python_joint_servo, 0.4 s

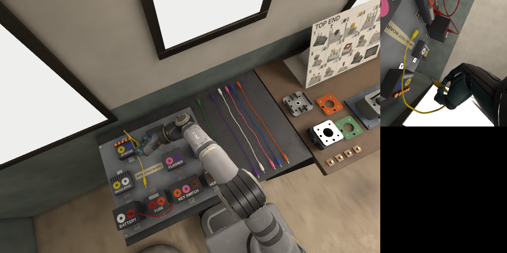R joints -14 46 -8 82 -90 -70 -14, 586 256 167, 67 60 -44, -64 77 8, 2, tips 16 28 91, 15 48 92, 6 37 53. Torso joints 583. Base. Camera 282 130 901, 35 -11 -93, -45 -89 -6
arm.servo_j([-0.237, 0.799, -0.148, 1.428, -1.565, -1.226, -0.240])
arm.gripper.move(0.002)
arm.move_thumb(0.016, 0.028, 0.091)
arm.move_index(0.015, 0.048, 0.092)
arm.move_middle(0.006, 0.037, 0.053)
torso.move(0.583)
base.move(0.000, 0.000, 0.000)

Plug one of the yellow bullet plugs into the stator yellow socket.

arm.servo_j([-0.370, 1.028, -0.064, 1.179, -1.299, -0.809, -0.221])
arm.gripper.move(0.000)
arm.move_thumb(0.017, 0.037, 0.086)
arm.move_index(0.017, 0.040, 0.088)
arm.move_middle(0.005, 0.037, 0.053)
